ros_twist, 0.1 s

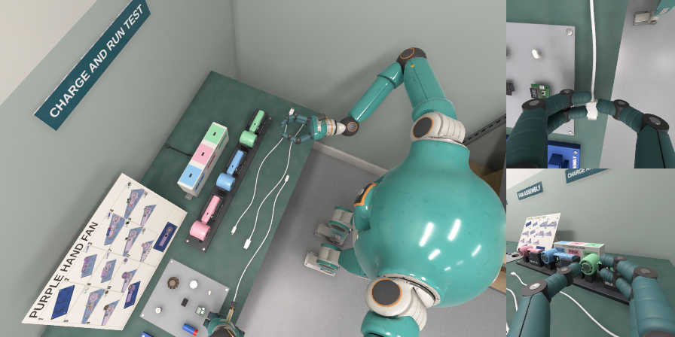R 473 -185 127, 89 45 1, 45 -89 1, 27, tips 0 -23 146, 12 21 146, -12 21 146. L 406 483 33, 8 0 -100, -100 0 -8, 8, tips 0 16 129, 12 -7 130, -12 -11 131. Base. Camera 394 303 1012, 13 -32 -94, -92 -40 1

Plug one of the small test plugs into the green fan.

right_twist: {linear: {x: 0.000, y: 0.000, z: 0.000}, angular: {x: 0.00, y: 0.00, z: 0.00}}
right_gripper: {position: 0.027}
right_thumb: {thumb_x: 0.000, thumb_y: 0.000, thumb_z: 0.000}
right_index: {index_x: 0.000, index_y: 0.000, index_z: 0.000}
right_middle: {middle_x: 0.000, middle_y: 0.000, middle_z: 0.000}
left_twist: {linear: {x: 0.001, y: 0.000, z: 0.006}, angular: {x: 0.00, y: 0.00, z: 0.00}}
left_gripper: {position: 0.000}
left_thumb: {thumb_x: 0.000, thumb_y: 0.000, thumb_z: 0.000}
left_index: {index_x: 0.000, index_y: 0.000, index_z: 0.000}
left_middle: {middle_x: 0.000, middle_y: 0.000, middle_z: 0.000}
cmd_vel: {linear: {x: 0.000, y: 0.000}, angular: {z: 0.00}}
